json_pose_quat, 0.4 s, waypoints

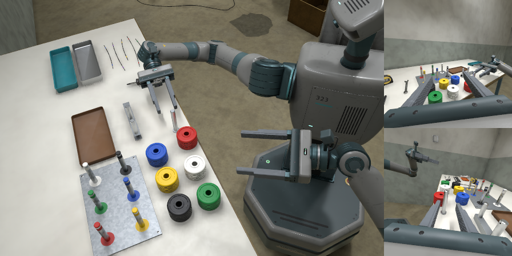R 218 -556 75, 76 59 -26, 61 -79 -1, 49. L 409 -233 190, 14 -99 -10, -97 -15 17, 96. Camera 895 -133 875, -58 -29 -76, -35 93 -9
{"right": {"position": [0.218, -0.556, 0.075], "rotation": [0.201, -0.751, -0.254, -0.576], "gripper": 0.049}, "left": {"position": [0.409, -0.233, 0.190], "rotation": [0.482, 0.599, -0.438, 0.465], "gripper": 0.096}}

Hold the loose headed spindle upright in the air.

{"right": {"position": [0.218, -0.552, 0.050], "rotation": [0.208, -0.746, -0.270, -0.572]}, "left": {"position": [0.319, -0.352, 0.108], "rotation": [0.464, 0.561, -0.490, 0.479]}}
